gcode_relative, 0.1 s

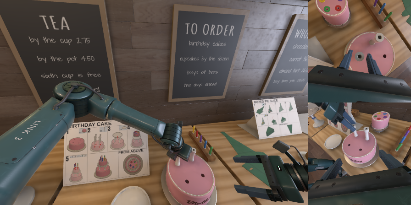R 406 -232 201, 31 75 -58, 92 -38 -1, 110. L 474 -30 167, 43 -21 -88, -45 -89 -1, 42. Base. Camera 120 17 575, 90 17 -40, 19 -98 0

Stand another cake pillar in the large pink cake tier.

T2 G91 G1 X-4.1 Y8.9 Z16.8 A0.0 B-0.1 C0.5 S42.1
